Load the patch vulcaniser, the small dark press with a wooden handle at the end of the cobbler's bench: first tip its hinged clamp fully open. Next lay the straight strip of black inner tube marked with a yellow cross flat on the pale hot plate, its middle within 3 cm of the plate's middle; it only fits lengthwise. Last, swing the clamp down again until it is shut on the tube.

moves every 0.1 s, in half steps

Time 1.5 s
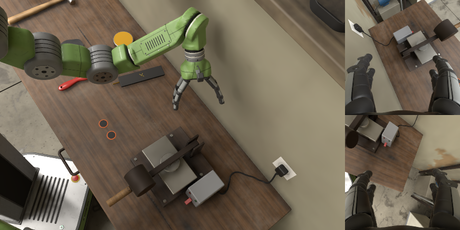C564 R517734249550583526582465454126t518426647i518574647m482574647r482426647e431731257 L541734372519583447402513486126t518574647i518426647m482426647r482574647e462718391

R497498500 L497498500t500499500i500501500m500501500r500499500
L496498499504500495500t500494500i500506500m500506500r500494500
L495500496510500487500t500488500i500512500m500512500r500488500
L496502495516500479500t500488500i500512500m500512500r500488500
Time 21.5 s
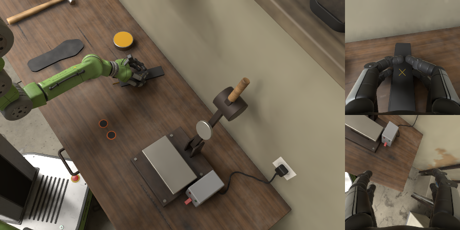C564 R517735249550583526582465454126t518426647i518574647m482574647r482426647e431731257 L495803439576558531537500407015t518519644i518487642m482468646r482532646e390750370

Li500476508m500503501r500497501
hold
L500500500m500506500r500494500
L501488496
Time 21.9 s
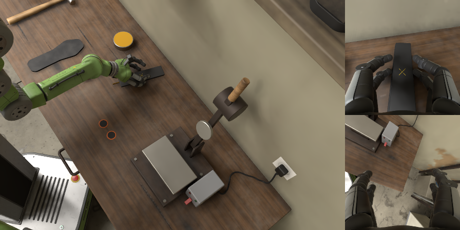C564 R517735249550583526582465454126t518426647i518574647m482574647r482426647e431731257 L494803439576558530537500407042t518529647i518471646m482466647r482533648e390750370

L503470490m500508499r500493499
L507446478r500492499
L508430463500502500500m500509498r500492498
L512420449500510500500m500510498r500491498
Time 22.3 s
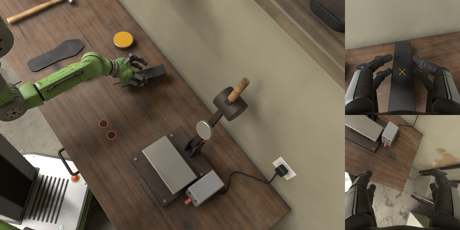C564 R517735249550583526582465454126t518426647i518574647m482574647r482426647e431731257 L496791432576558530536500407042t518529647i518471646m482467647r482533648e387748369

L516420437500520500500r500490498
L516430434498530499500m500511498r500490498
L516444437498536499500r500489497
L518454438498538499500m500512497
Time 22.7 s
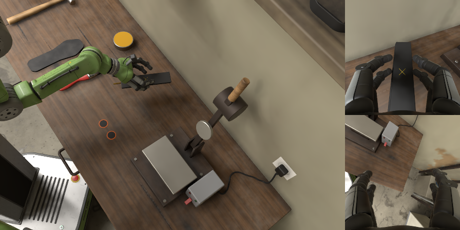C564 R517735249550583526582465454126t518426647i518574647m482574647r482426647e431731257 L500778418580558513516500401042t518529647i518470646m482467647r482532647e385747368

L516462437498540499500r500488497
L516466437498540499500m500513497r500488497
L517468435501540498500m500513497r500487497
L517470432501540498500m500514497
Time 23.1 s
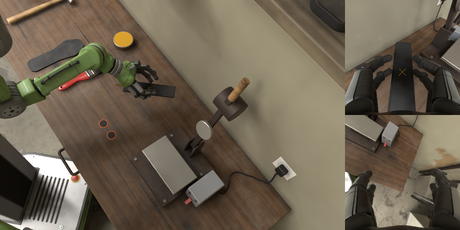C564 R517735249550583526582465454126t518426647i518574647m482574647r482426647e431731257 L504771403581558490488501401042t518529647i518470646m482468647r482532647e387746370

L518474431498542499500r500486497
L520478432497540500500m500515497
L520480432498540499500r500485497
L519484429498540499500
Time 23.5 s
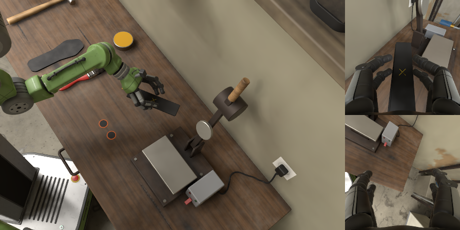C564 R517735249550583526582465454126t518426647i518574647m482574647r482426647e431731257 L508767388575558468460501408042t518529647i518470646m482468647r482532647e392746374

L519486429498540499500m500516496r500484496
L522488429498540499500
L521490427498540499500m500517496r500483496
L522494426500540500500
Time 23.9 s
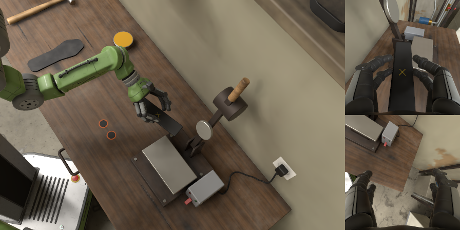C564 R517735249550583526582465454126t518426647i518574647m482574647r482426647e431731257 L512766372563558448436500423042t518529647i518470646m482468647r482532647e401746378

L523498422500540500500r500482496
L527502412498534499500m500518495
L529508404498526499500r500481496
L527520400498516499500m500519495
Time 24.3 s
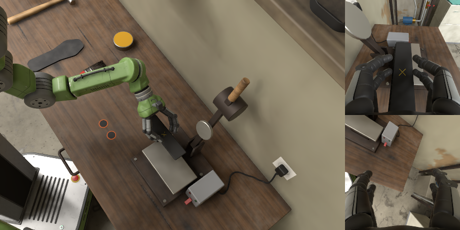C564 R517735249550583526582465454126t518426647i518574647m482574647r482426647e431731257 L518768352550558436421500439042t518529647i518470646m482468647r482532647e411745379

L526532401
L522544416m500519495r500480496
L516554437500500500500
L511552460m500520495r500479495
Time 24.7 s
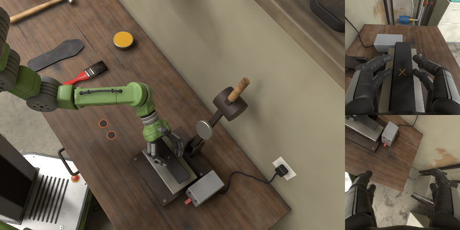C564 R517735249550583526582465454126t518426647i518574647m482574647r482426647e431731257 L523778336548558435420500440042t518529647i518470646m482468647r482532647e415746377

L505542481
L502530494m500521495r500478495
L498522499r500478494
L498512499
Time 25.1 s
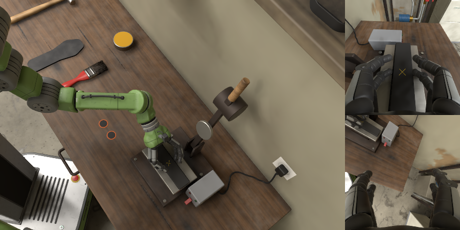C564 R517735249550583526582465454126t518426647i518574647m482574647r482426647e431731257 L524784334549558435420500440042t518529647i518470646m482468647r482532647e415746376

Lm500522494r500478494
L499502502r500477494
hold
Lt500501500i500499500
Lt500507500i500494500m500516496r500483495
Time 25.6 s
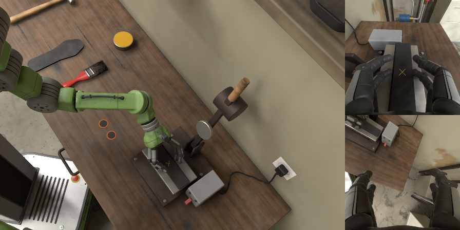C564 R517735249550583526582465454126t518426647i518574647m482574647r482426647e431731257 L524784334549558435420500440043t518529647i518470646m482469647r482531647e416746376

Lt500511500i500489500m500511497r500489496
L497500500m500509497r500491496
L497500500m500507498r500492497
Lm500506498r500493498
Lm500504499r500494498
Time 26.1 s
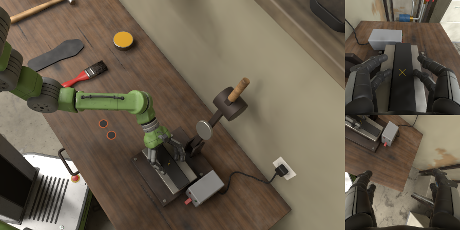C564 R517735249550583526582465454126t518426647i518574647m482574647r482426647e431731257 L524784334549558435420500440064t518540647i518460646m482467646r482533645e415746376

Lm500503499r500496499
Lm500502499r500497499
Lm500501500r500498500
Lm500500501r500499500
Lm500499500r500501500
Lm500498500r500502500
Lm500497501r500503501
Lm500496501r500504501
L499494502m500495501r500504501
L499484502m500495501r500504500
